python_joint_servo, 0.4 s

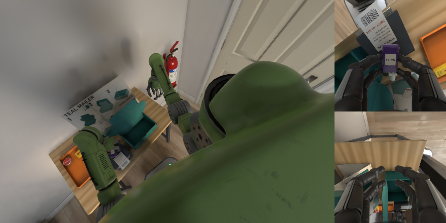R joints 15 3 60 46 74 -151 -141, 528 -270 179, -5 20 -98, -98 -22 0, 22, tips 18 -19 147, 18 18 147, -18 18 147, -18 -19 147. L joints -11 -21 37 99 117 151 18, 396 139 113, 2 1 -100, 34 94 1, 28, tips 18 22 146, 18 -22 146, -18 -22 146, -18 22 146. Torso joints 841. Base. Camera 85 -41 820, 39 -30 -87, -61 -79 0
right.servo_j([0.264, 0.045, 1.048, 0.799, 1.289, -2.627, -2.463])
right.gripper.move(0.022)
right.move_thumb(0.018, -0.019, 0.147)
right.move_index(0.018, 0.018, 0.147)
right.move_middle(-0.018, 0.018, 0.147)
right.move_ring(-0.018, -0.019, 0.147)
left.servo_j([-0.191, -0.358, 0.640, 1.727, 2.037, 2.636, 0.312])
left.gripper.move(0.028)
left.move_thumb(0.018, 0.022, 0.146)
left.move_index(0.018, -0.022, 0.146)
left.move_middle(-0.018, -0.022, 0.146)
left.move_ring(-0.018, 0.022, 0.146)
torso.move(0.841)
base.move(0.000, 0.000, 0.000)

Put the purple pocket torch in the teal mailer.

right.move_thumb(0.018, -0.020, 0.147)
right.move_index(0.018, 0.019, 0.147)
right.move_middle(-0.018, 0.019, 0.147)
left.servo_j([-0.370, -0.233, 0.509, 1.758, 1.980, 2.696, 0.868])
left.gripper.move(0.013)
left.move_thumb(0.018, 0.006, 0.140)
left.move_index(0.018, 0.001, 0.137)
left.move_middle(-0.018, 0.001, 0.137)
left.move_ring(-0.018, -0.001, 0.137)
